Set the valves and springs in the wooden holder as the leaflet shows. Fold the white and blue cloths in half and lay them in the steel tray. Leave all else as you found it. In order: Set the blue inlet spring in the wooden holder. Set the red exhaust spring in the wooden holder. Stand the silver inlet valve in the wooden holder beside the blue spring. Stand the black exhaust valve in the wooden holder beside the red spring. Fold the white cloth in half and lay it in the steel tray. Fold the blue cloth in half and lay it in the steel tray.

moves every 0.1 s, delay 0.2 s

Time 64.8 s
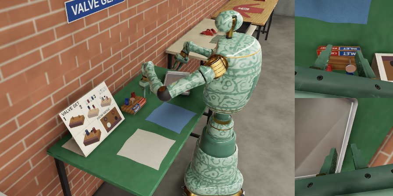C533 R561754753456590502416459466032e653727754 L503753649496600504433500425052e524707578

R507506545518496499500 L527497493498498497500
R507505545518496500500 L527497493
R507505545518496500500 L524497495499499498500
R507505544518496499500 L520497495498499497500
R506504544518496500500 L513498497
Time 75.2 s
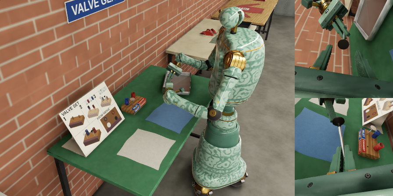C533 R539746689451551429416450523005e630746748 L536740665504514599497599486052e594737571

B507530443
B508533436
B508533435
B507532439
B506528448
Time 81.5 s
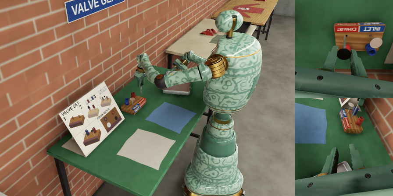C533 R547748710430551450429450549026e653744732 L487750676491599509429500429028e522701606

L496506502
L499502501
hold
L501500500
hold
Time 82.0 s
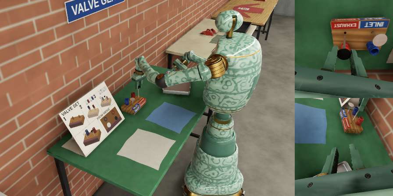C533 R547748710430551450429450549026e653744732 L484755678489599509429499430028e523702608

hold
L501501499
L501503499501500499500
L501505498
L501506498
L501507499501499500500
L500507499
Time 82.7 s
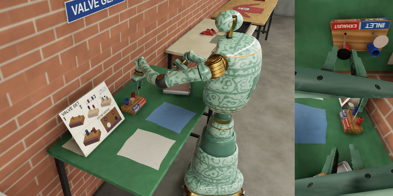C533 R547748710430551450429450549026e653744732 L485757677491599510429500430028e524704607

L500508499
L500510500
L501513500
L501513500
L500512500
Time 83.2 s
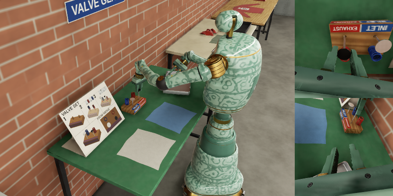C533 R547748710430551450429450549026e653744732 L485763677491599511430501429028e525706608

L500510499
L501507499
L501503500
hold
hold
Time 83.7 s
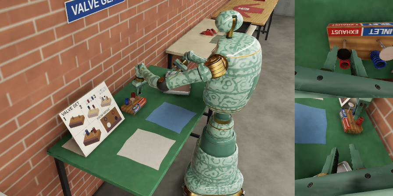C533 R547748710430551450429450549026e653744732 L485768677490599511430501429028e526708608

hold
L500500500500501500517
hold
hold
hold
R500500499501499501518 L500496500
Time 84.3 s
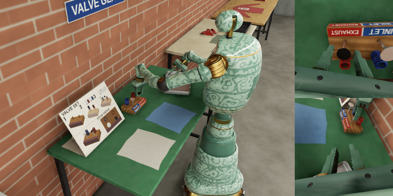C533 R547748710430551450429450549026e653744732 L485768677491599511429501430045e526708608

R500500498502497501500 L500490500
R500500497503493502500 L501483499
R500500496505489503500 L501477498500501499500
R500501495507486503500e489496507 L501477498500503499500
R500501494508485504500 L503484497499506500500
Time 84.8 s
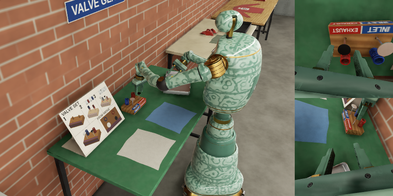C533 R546748708435552445425445536044e651743734 L485760677491599511428501430045e525706607

R500501494508484504500 L505492495499508500500
R501501494508484504500 L506496494499509500500
R500501494508485504500 L506499494499509500500
R500501494508484504500 L506499493499509500500
R500501495508484504500 L506499493499510499500
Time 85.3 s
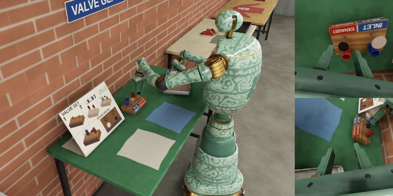C533 R546749705447556436423436507044e644739738 L487756674492599511419500441045e523705603

R500501495508485505500 L506499494499510499500
R500501495508485505500 L506499494499510500500
R500501495508484504500e483494501 L506499493499509500500
R500501495508484504500 L506499494499509500500
R500501495508485504500 L505499494499510500500
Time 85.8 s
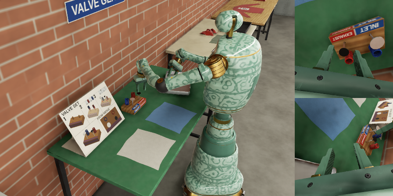C533 R546750703463563432432432474044e635736741 L490756671494599510410499457045e523705599

R501502496508485504500 L506499494498510500500
R500502496508484504500 L506499493498509499500
R500501496509484504500 L506499494499510499500
R500501496509485504500 L505500494499510500500
R500502496508485504500 L506499493499509500500
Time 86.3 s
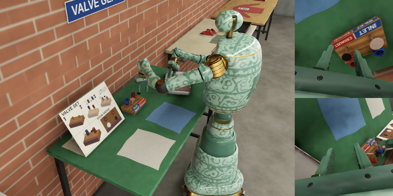C533 R546751700478572434449434445044e627731742 L493756667496600509403498475045e523705596

R500502496508485504500e485494496 L507499493499509500500
R500501496508484504500e485494495 L506499494499510500500
R500501496508484504500 L505499494499510499500
R499501497508485504500 L506499494499510499500
R499501497508485504500 L506499494499509500500
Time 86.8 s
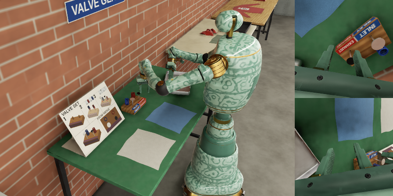C533 R545752698491580441474441424044e619727741 L496755664498600507400498494045e523705592

R500501497508485504500 L506499493499509500500
R500501497508484505500 L506499493499510500500
R499501497508484505500 L506499494499510500500
R498502497509485504500 L506499494499509500500
R498501497509485504500e488496492 L506499493499509500500
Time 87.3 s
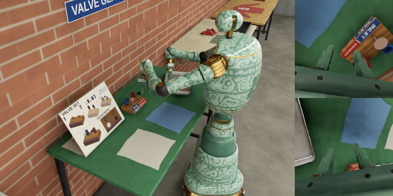C533 R544753696501589454506454411044e612723739 L499755660499600506401498514045e523706588

R499501497508484504500 L506499493499510499500
R499501498508485504500 L506499494499510499500
R498501498508485504500 L505499494499510500500
R498501498508484504500 L505499493499509500500
R498501497508484505500 L506499493499509500500
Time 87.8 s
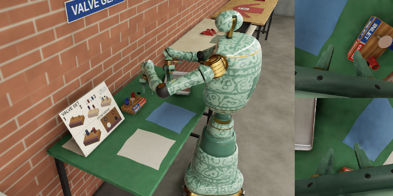C533 R543754695505595469533469411044e606721736 L502755657500600504405499531045e523706585

R498501497508485505500 L506499494499510500500e502503496
R498500497508485504500 L506499494499510500500
R498500497508485504500e494499491 L506499494499509500500
R498501498508485504500 L505499494499509500500
R498501497508485504500 L505499493499510500500
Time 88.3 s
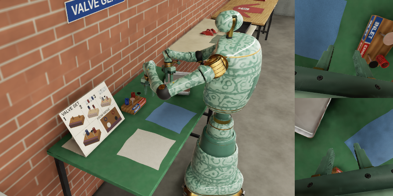C533 R542755694505599485560486422044e602719732 L505755653500600502412499548045e524706582

R497500498508485504500 L506499494499509499500
R498500498506488504500 L505499495499507499500
R498500498504492503500 L503499496499505500500
R500500499503495501500 L502499498499503500500
hold
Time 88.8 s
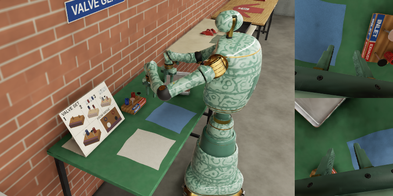C533 R540755693500600499579499438044e600719729 L507754650501600500421500561045e524706580

hold
hold
B500502500
B499505501
B498510503
B496516505
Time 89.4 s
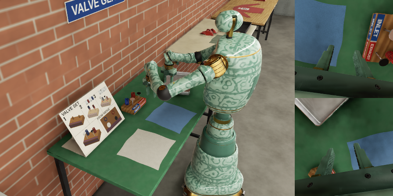C533 R540755692500600500579500439044e599719728 L507754649501600500421501561045e524706579

B495522506
B494527507
B493531509
B492535510
B492538511
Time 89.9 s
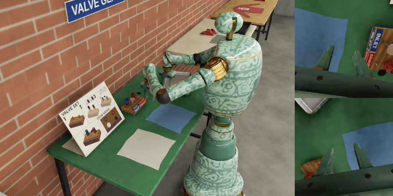C533 R536755679500600500580500441044e593719714 L503754635501600500420501559045e522706563

B491542512
B490545512
B489547513
B489548514
B489549514
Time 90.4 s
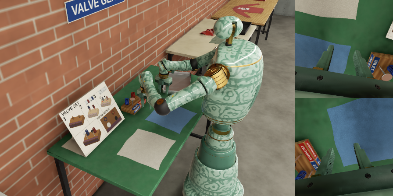C533 R527755652500600500583500444044e583719689 L497754607501600500417501556045e518706535

B489549514
B489548514
B489547513
B489545512
B490543512
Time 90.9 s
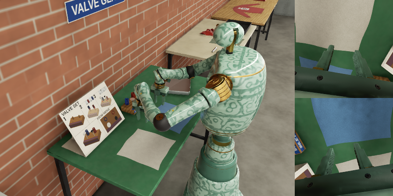C533 R518755616500600500586500449044e572719660 L490754570501600500414501551045e516706502

B491540512
B492536510
B493532509
B494527508
B495522506
